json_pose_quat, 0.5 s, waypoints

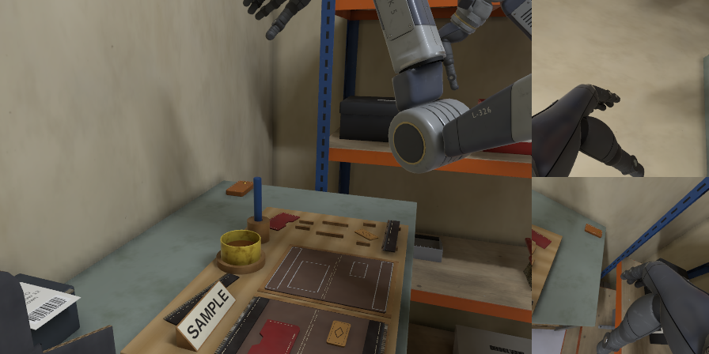R 494 -328 1151, 0 0 -100, 100 0 0, 96, tips 15 -12 123, 21 106 124, 4 106 125, -13 107 122, -28 104 102. L 645 82 1275, 60 35 -72, -75 56 -36, 96, tips 15 12 123, 21 -106 124, 4 -106 125, -13 -107 122, -28 -104 102. Base. Camera 130 679 1229, 62 -73 -29, -76 -65 0
{"right": {"position": [0.494, -0.328, 1.151], "rotation": [0.002, -0.707, -0.707, 0.000], "gripper": 0.096, "thumb": [0.015, -0.012, 0.123], "index": [0.021, 0.106, 0.124], "middle": [0.004, 0.106, 0.125], "ring": [-0.013, 0.107, 0.122], "little": [-0.028, 0.104, 0.102]}, "left": {"position": [0.645, 0.082, 1.275], "rotation": [0.376, -0.471, 0.798, -0.001], "gripper": 0.096, "thumb": [0.015, 0.012, 0.123], "index": [0.021, -0.106, 0.124], "middle": [0.004, -0.106, 0.125], "ring": [-0.013, -0.107, 0.122], "little": [-0.028, -0.104, 0.102]}, "base": [0.000, 0.000, 0.000]}

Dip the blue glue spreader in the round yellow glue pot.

{"right": {"rotation": [0.001, -0.707, -0.707, 0.000]}, "left": {"position": [0.676, 0.010, 1.233], "rotation": [0.324, -0.395, 0.858, -0.040]}}
